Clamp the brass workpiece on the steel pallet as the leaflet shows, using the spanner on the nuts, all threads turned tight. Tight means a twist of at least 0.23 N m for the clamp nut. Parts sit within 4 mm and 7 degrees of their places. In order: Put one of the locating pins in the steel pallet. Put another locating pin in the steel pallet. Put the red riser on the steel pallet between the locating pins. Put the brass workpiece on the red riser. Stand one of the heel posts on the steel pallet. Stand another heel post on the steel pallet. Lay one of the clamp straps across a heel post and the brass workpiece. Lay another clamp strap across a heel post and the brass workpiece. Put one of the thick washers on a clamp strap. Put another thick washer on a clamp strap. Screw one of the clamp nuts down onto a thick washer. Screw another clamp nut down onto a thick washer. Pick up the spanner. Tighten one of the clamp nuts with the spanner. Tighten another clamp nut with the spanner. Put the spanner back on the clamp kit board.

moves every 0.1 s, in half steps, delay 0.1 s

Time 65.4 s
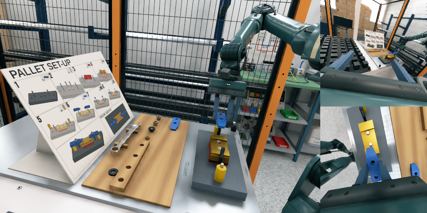C521 R553565402493595471403500523030e598480472 L589520245428507570569497572110e671562247

R500508500
R500508500
R500512500
R499512498
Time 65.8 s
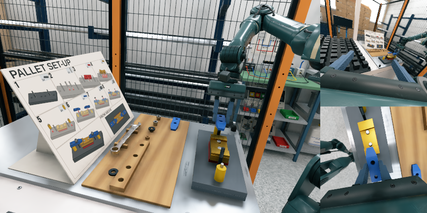C521 R553568402493595471403500523030e596481471 L589520245428507570569497572110e671562247

R499508498
R499506498
R499508498
R499510498
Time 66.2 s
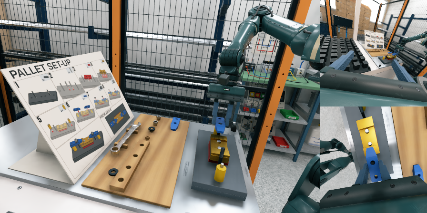C521 R553570402494595471403500523030e595482471 L589520245428507570569497572110e671562247

R499510498
R499508498
R499508498
R499508498
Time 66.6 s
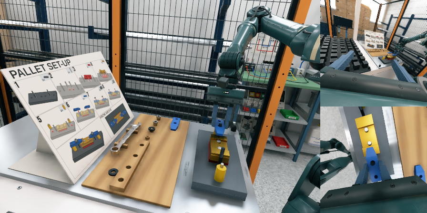C521 R553572402493595471403500523030e594483471 L589520245428507570569497572110e671562247

R499508498
R499508498
R499506498
hold
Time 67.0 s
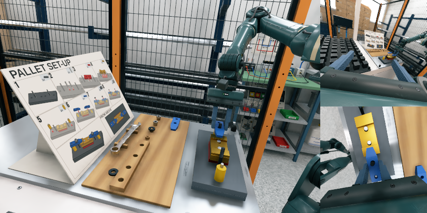C521 R553574402493595471403500523030e593484471 L589520245428507570569497572110e671562247

hold
hold
R500498500
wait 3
R500500500500500500512
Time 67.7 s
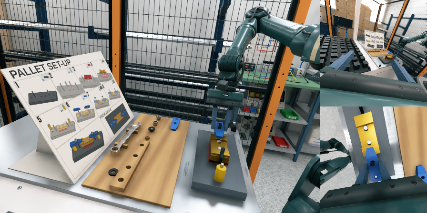C521 R553574402493595471403500523030e593484471 L589520245428507570569497572110e671562247

hold
hold
hold
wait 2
R499484498
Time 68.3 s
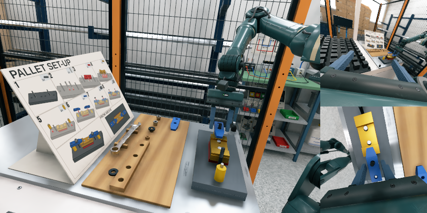C521 R553574402493595471403500523042e593484471 L589520245428507570569497572110e671562247

R497466499
R495450503
R489444509500504500504
R478464518500526500500
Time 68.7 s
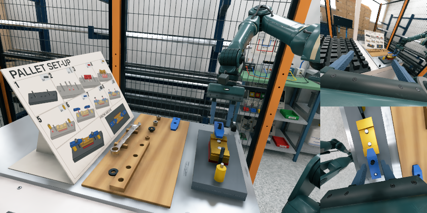C521 R552568402493595471403500523042e596481471 L589520245428507570569497572110e671562247

R471492525500552500500
R469506526500572500500
R471508525500584500500
R469508526500590500500
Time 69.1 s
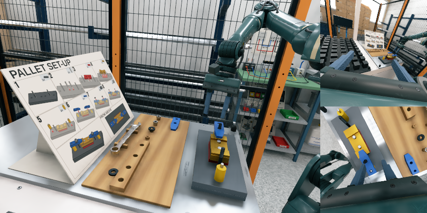C521 R547564406484596475416500554046e599477471 L589520245428507570569497572110e671562247

R468508529501592502500e487512501
R466510533501592502500e482524504
R465512535498592501500
R465512538498592501500
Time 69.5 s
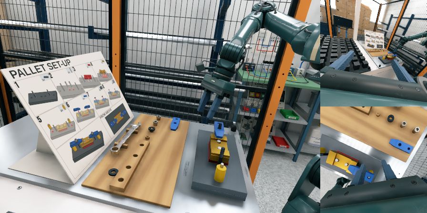C521 R540565412472595490466500594046e597479471 L589520245428507570569497572110e671562247

R466514537500594500500
R468514536503592501500
R469514538503592501500
R471512537500592500500
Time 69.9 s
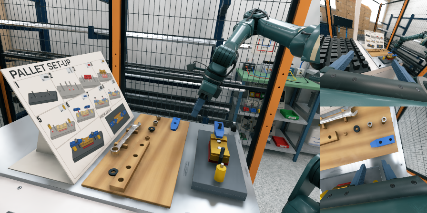C521 R533568420472595510533500594046e590487471 L589520245428507569569497572110e671562247

R474514534500592500500
R475514532501592502500
R477514528501590502500
R481512523500590500500
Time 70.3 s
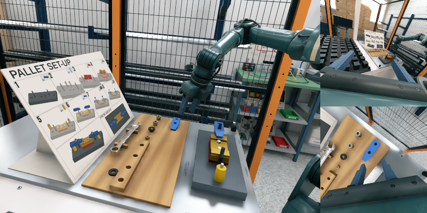C521 R527571428484595526585500553046e582497469 L589520245428507569569497572110e671562247

R485512521500588500500
R487512517500578500500
R488514515501562502500
R483520515501536502500
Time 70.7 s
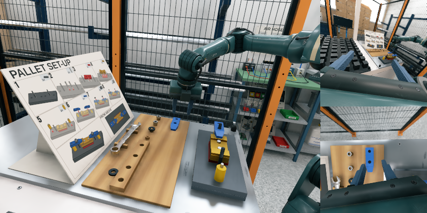C521 R523574432503595530600500492046e576505466 L589520245428507569569497572110e671562247

R480526517
R485524514
R494516506
R498508501
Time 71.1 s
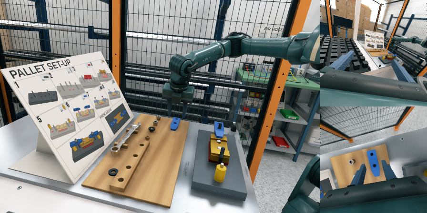C521 R520579435507595529597500476046e574509464 L589520245428507570569497572110e671562247

hold
hold
hold
R502514499
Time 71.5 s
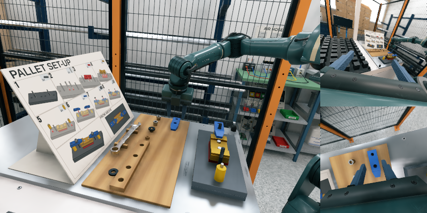C521 R520580436507595529597500476046e574509464 L589520245428507570569497572110e671562247

R502528499
R502534499
R500532500
R500524500
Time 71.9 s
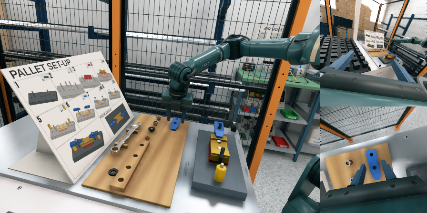C521 R520586435507595529597500476046e573512463 L589520245428507570569497572110e671562247

R500516500
hold
hold
R500500500500500500475
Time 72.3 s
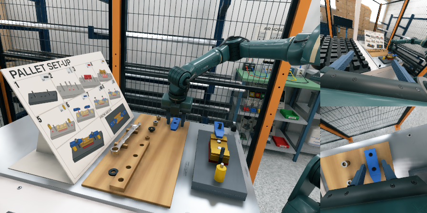C521 R520588435507595529597500476046e573512463 L589520245428507570569497572110e671562247

hold
hold
hold
hold
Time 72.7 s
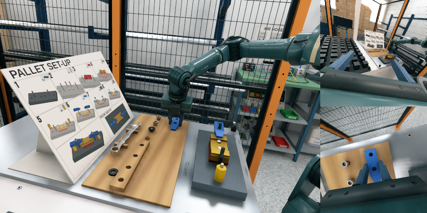C521 R520588435507595529597500476030e573513463 L589520245428507570569497572110e671562247

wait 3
R500484500
R501466497
R504442484500496500500
R510432466500488500500
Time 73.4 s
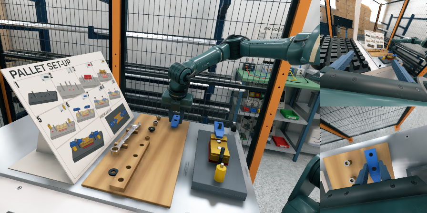C521 R520584435507595529597500477030e573511464 L589520245428507570569497572110e671562247

R510446459500460500500
R509470457502432499500
R510482452502418499500
R512484443500414500500
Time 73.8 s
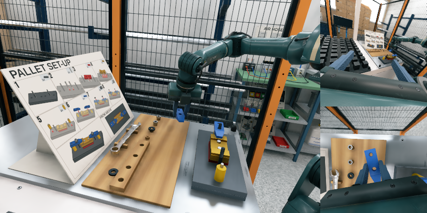C521 R522574426496595530599500512030e574509464 L589520245428507570569497572110e671562247

R514484435499414498500
R516484430499414498500
R516484427500414500500
R518484426500412500500
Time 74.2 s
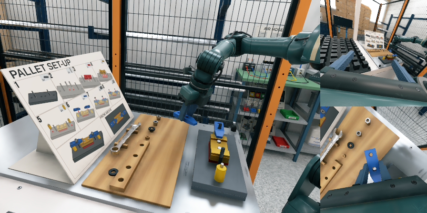C521 R525571412479595522572500569030e574508465 L589520245428507570569497572110e671562247

R520484425499412498500
R520484425499412498500
R521484424498412501500
R524484424498414501500
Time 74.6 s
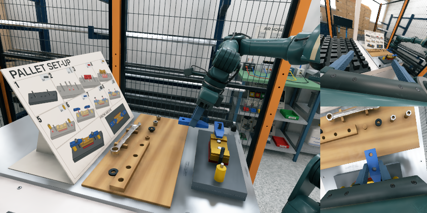C521 R529568396471595505515500599030e573510464 L589520245428507570569497572110e671562247

R524482424500414500500e484510489
R522482425500412500500
R524484424500410500500
R527486429500412500500
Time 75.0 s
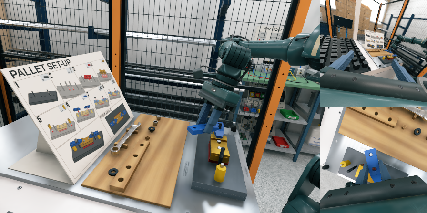C521 R535564380473595486452500588030e570512461 L589520245428507570569497572110e671562247

R524488436499414498500
R522490444499416498500
R518494456500428500500
R513494468500442500500
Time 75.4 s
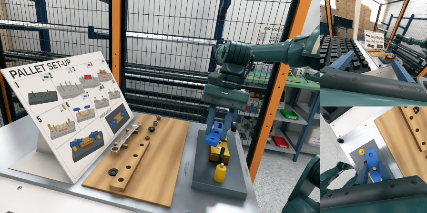C521 R540562366489595472408501539030e563519454 L589520245428507569569497572110e671562247

R513500471500466500500
R512504469498486501500
R508506479
R504506491
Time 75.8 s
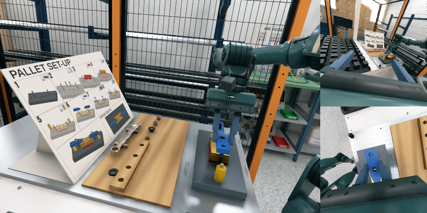C521 R542563360493595470403501523030e560522450 L589520245428507569569497572110e671562247

R501506497
R500502500
hold
hold
R503500501
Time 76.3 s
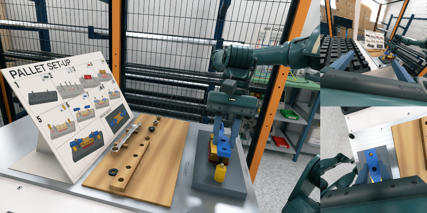C521 R542564360493595470403501524030e560523449 L589520245428507570569497572110e671562247

R505502501501500502500
R505506501
R505508501501498502500
R503508501
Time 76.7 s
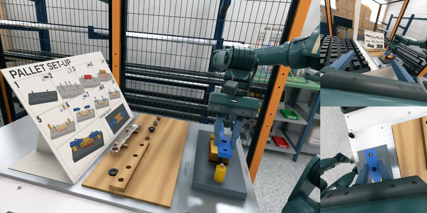C521 R543565360493595471403500524030e560523450 L589520245428507570569497572110e671562247

R503508501
R500508500
R500508500
R500510500
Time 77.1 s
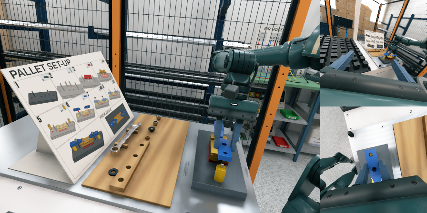C521 R544567360492595471403499523030e561523450 L589520245428507570569497572110e671562247

R500510500
R500510500
R500510500
R500510500
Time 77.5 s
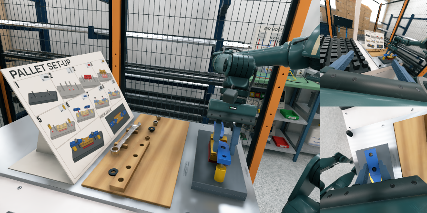C521 R544570360493595471403499523030e561524450 L589520245428507570569497572110e671562247

R500508500
R500508500
R500508500
R500508500
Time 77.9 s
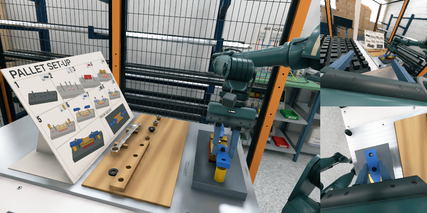C521 R544572360492595471403499523030e561525450 L589520245428507570569497572110e671562247

R500508500
R501506502
hold
hold
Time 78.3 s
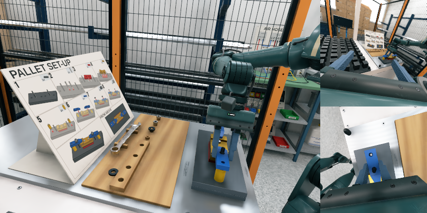C521 R544574360493595471403499523030e562525450 L589520245428507570569497572110e671562247

hold
R500500500500500500512
hold
hold
hold
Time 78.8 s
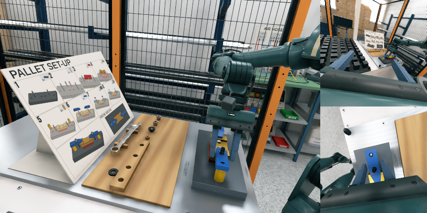C521 R544574360492595471403499523042e562525450 L589520245428507570569497572110e671562247

hold
hold
R500484500
R500468500
R497450499
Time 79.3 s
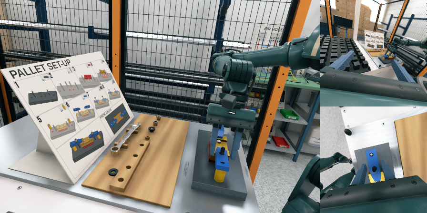C521 R544571360492595471403499523042e562525450 L589520245428507570569497572110e671562247

R487444498500504500500
R458462497502522499500
R425492496502542499500
R396514495502560499500
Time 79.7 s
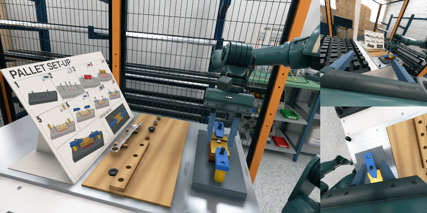C521 R538563360490596472406499533042e559523448 L589520245428507569569497572110e671562247

R381522497502570499500
R374526497500574500500
R376528496501574502500
R377528498501574502500
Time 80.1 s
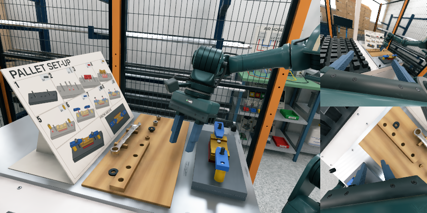C521 R513567359479596481434500575042e554528439 L589520245428507569569497572110e671562247

R375526499501574502500
R377526498501574502500
R384528498500572500500
R404528500500564500500
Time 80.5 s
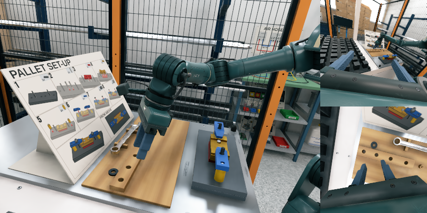C521 R487573359474596495482500598042e548531422 L589520245428507569569497572110e671562247

R427526500501550502500
R451528500502530503500
R467528499
R483522499
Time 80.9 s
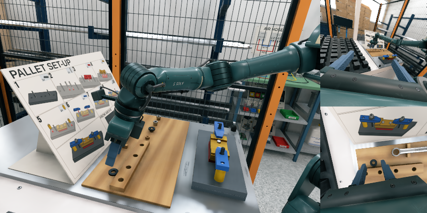C521 R472580359474597504513499599042e544530405 L589520245428507569569497572110e671562247

R493514500
hold
R500504500
hold
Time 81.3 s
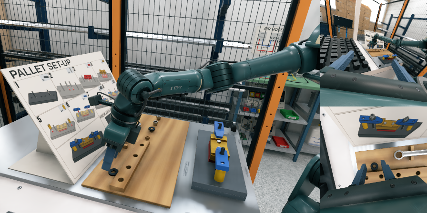C521 R472582359474596504513499599042e544531404 L589520245428507570569497572110e671562247

hold
R503508498498500501500
R508518498
R509524499
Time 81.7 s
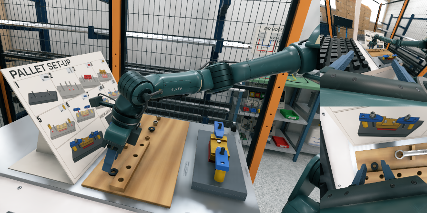C521 R472584358473596503513500599042e545532405 L589520245428507570569497572110e671562247

R506524499
R502518499497500499500
R502512499
R500506500500500500500
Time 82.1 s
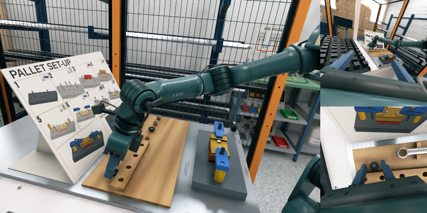C521 R473588358473596502513501599042e545533405 L589520245428507570569497572110e671562247

R500502500
hold
R500498500500500500475
hold
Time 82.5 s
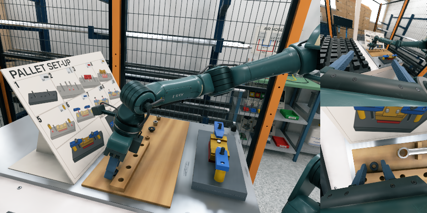C521 R473588358473596503512501599041e545533405 L589520245428507570569497572110e671562247

R500500500
hold
hold
hold
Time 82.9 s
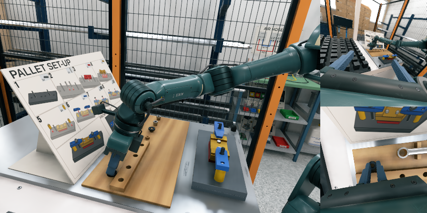C521 R473588358473596503512501599017e545533405 L589520245428507570569497572110e671562247

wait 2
R500500500
R500496500500500500525
R499492498
R498492497
R498496497
R496498498
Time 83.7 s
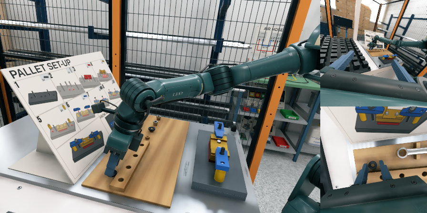C521 R473587358473596503513501599038e545533405 L589520245428507570569497572110e671562247

hold
R499498498502500499500
hold
hold
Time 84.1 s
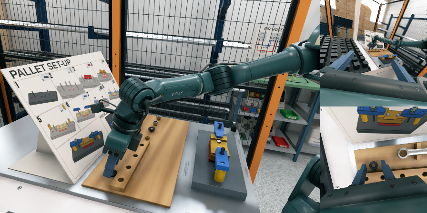C521 R473586357473596503513500599042e545532404 L589520245428507570569497572110e671562247

hold
R500508500499500503500
R502516499
R502516499
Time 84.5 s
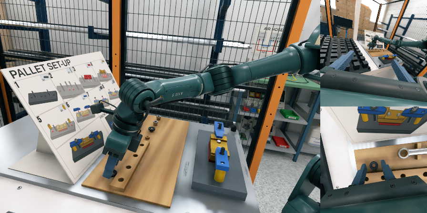C521 R473587357473596503512500599042e545533404 L589520245428507570569497572110e671562247

R500510500
R500506500
hold
R500502500500500500475
hold
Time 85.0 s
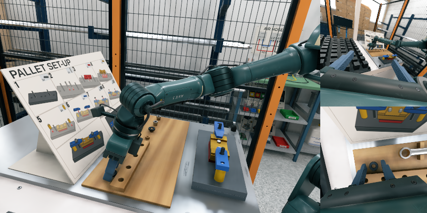C521 R473589357472596503513500599042e545534404 L589520245428507570569497572110e671562247

hold
hold
hold
hold
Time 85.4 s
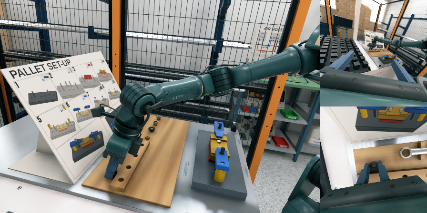C521 R473589357472596503512501599025e545534404 L589520245428507570569497572110e671562247

hold
R500502500502500499490
hold
R500502500500500500500
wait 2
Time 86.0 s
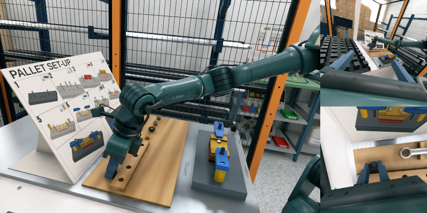C521 R473589357472596503512500599025e545534403 L589520245428507570569497572110e671562247

hold
R500488500
R503470501
R520442502
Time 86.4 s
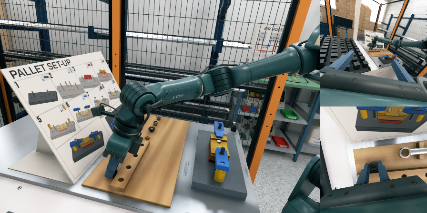C521 R473588357472596503512500599025e545533404 L589520245428507570569497572110e671562247

R542428503500498500500
R574438506500492500500
R601456508501488497500
R616468509501486497500
